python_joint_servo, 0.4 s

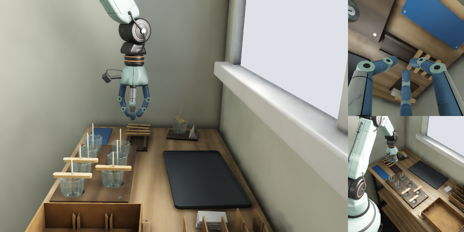R joints -30 35 102 -7 37 -54, 420 254 99, 0 -1 -100, 1 100 -1, 25, tips 0 -27 147, 15 9 147, -15 9 147. Torso joints 282. Base. Camera 475 -847 390, 6 96 -26, 100 -6 4
arm.servo_j([-0.526, 0.608, 1.778, -0.114, 0.653, -0.946])
arm.gripper.move(0.025)
arm.move_thumb(0.000, -0.027, 0.147)
arm.move_index(0.015, 0.009, 0.147)
arm.move_middle(-0.015, 0.009, 0.147)
torso.move(0.282)
base.move(0.000, 0.000, 0.000)

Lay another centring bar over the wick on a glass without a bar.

arm.servo_j([-0.570, 0.747, 1.648, -0.117, 0.639, -0.908])
arm.move_middle(-0.016, 0.009, 0.147)
